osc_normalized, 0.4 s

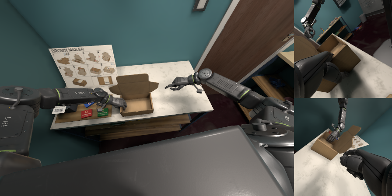R 467 -265 118, 11 29 -95, 32 89 31, 0, tips 30 68 79, 25 97 99, 5 33 60, -8 31 56, -18 30 56. L 439 105 14, -2 -9 -100, 17 98 -9, 3, tips 14 -34 103, 20 -50 105, 4 -49 104, -11 -48 102, -23 -47 91. Base. Camera 118 -15 668, 50 -10 -86, -19 -98 0

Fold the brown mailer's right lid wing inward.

[0.117, 0.068, -0.009, 0.029, -0.005, 0.069, 1.00, 0.013, -0.021, 0.005, -0.007, -0.027, 0.017, -0.001, 0.003, -0.017, 0.000, 0.000, 0.000, 0.000, 0.000, 0.000, 0.000, 0.000, 0.000, 0.000, 0.000, 0.000, 1.00, 0.000, 0.000, 0.000, 0.000, 0.000, 0.000, 0.000, 0.000, 0.000, 0.000, 0.000, 0.000, 0.000, 0.000, 0.000, 0.000, 0.000, 0.000]
